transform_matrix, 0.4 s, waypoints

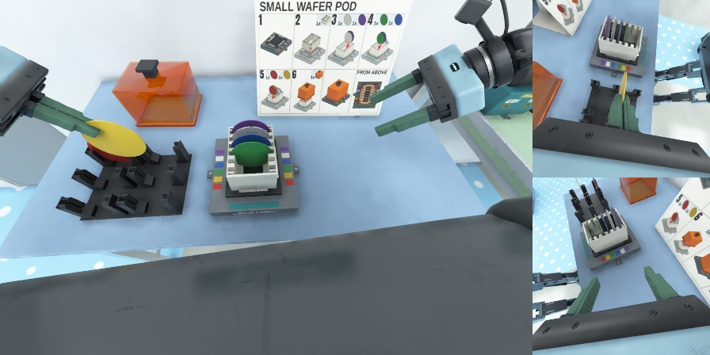R 446 -266 1008, 20 68 -70, 96 -28 0, 78. L 466 262 1019, -5 -64 -77, -100 8 1, 1. Base. Head -8 60. Camera 192 -9 1257, 49 -7 -87, -14 -99 0
right matrix: 0.199 0.959 0.202 0.446 0.675 -0.284 0.681 -0.266 0.710 0.001 -0.704 1.008; gripper: 0.078
left matrix: -0.056 -0.997 -0.054 0.466 -0.768 0.077 -0.636 0.262 0.638 0.006 -0.770 1.019; gripper: 0.001
base: 0.000 0.000 0.000
head: -0.136 1.053

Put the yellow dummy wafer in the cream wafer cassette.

right matrix: 0.199 0.959 0.203 0.446 0.675 -0.284 0.681 -0.266 0.711 0.001 -0.703 1.008
left matrix: -0.060 -0.997 -0.049 0.448 -0.765 0.077 -0.640 0.099 0.642 -0.001 -0.767 1.018; gripper: 0.000
